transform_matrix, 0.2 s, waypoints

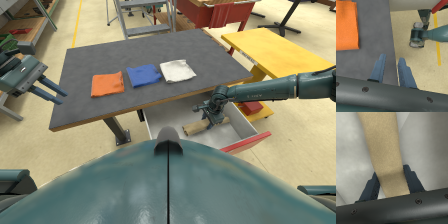R 434 -199 663, 0 1 -100, 95 32 1, 46. L 383 357 915, 0 -42 -91, -100 -1 0, 26. Base. Head 0 54. Camera 102 0 1224, 58 0 -81, 0 -100 0
right matrix: -0.320 0.947 0.003 0.434 0.947 0.320 0.012 -0.199 0.010 0.006 -1.000 0.663; gripper: 0.046
left matrix: 0.006 -1.000 0.003 0.383 -0.908 -0.007 -0.418 0.357 0.418 0.000 -0.908 0.915; gripper: 0.026
base: 0.000 0.000 0.000
head: 0.001 0.950

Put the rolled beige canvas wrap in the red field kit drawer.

right matrix: -0.324 0.946 0.023 0.411 0.946 0.323 0.014 -0.206 0.006 0.026 -1.000 0.656; gripper: 0.037
left matrix: 0.006 -1.000 0.003 0.383 -0.908 -0.007 -0.418 0.357 0.418 -0.001 -0.908 0.916
base: 0.000 0.000 -0.001
